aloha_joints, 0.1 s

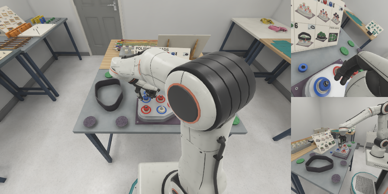R joints -31 12 109 -63 84 92, 538 134 136, -1 0 -100, 37 -93 0, 45, tips 21 33 176, 34 100 178, 8 99 178, -14 56 88, -31 56 81. Torso joints 528. Base. Camera 19 155 713, 66 -2 -75, -3 -100 0
[-0.544, 0.204, 1.911, -1.096, 1.473, 1.599, 0.33, 0.021, 0.033, 0.176, 0.034, 0.100, 0.178, 0.008, 0.099, 0.178, -0.014, 0.056, 0.088, -0.031, 0.056, 0.081, 0.528, 0.000, 0.000, 0.000]

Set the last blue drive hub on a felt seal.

[-0.488, 0.270, 1.830, -1.093, 1.347, 1.508, 0.34, 0.021, 0.033, 0.176, 0.034, 0.100, 0.178, 0.009, 0.100, 0.178, -0.014, 0.056, 0.091, -0.030, 0.055, 0.084, 0.528, 0.000, 0.000, 0.000]
